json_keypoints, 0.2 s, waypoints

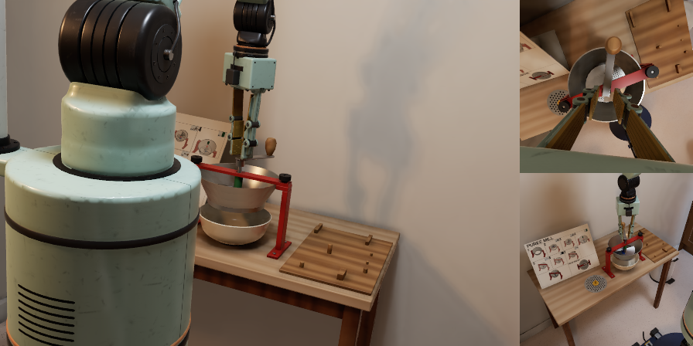R 655 35 253, 0 0 -100, -50 -86 0, 35. Camera -732 -500 623, 91 31 -28, 35 -93 11
{"arm": {"points": [654.3, 35.3, 372.5, 668.7, 58.6, 252.5, 641.1, 11.0, 252.6]}}

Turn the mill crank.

{"arm": {"points": [654.4, 35.1, 371.8, 670.4, 61.7, 251.8, 639.3, 8.0, 251.8]}}
